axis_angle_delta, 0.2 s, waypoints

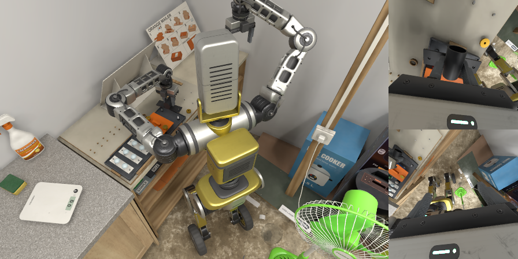R 316 -250 438, 0 0 -100, 0 -100 0, 110. L 454 68 107, 1 0 -100, -77 -64 -1, 39. Base. Camera -504 320 1088, 58 -23 -78, -43 -90 -6

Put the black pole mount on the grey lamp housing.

right position: 0.0 0.0 0.0
left position: -1.0 0.7 -1.2; rotation: 0.02 0.05 -1.00 8.5; gripper: 2.9
base: 0.0 0.0 0.0
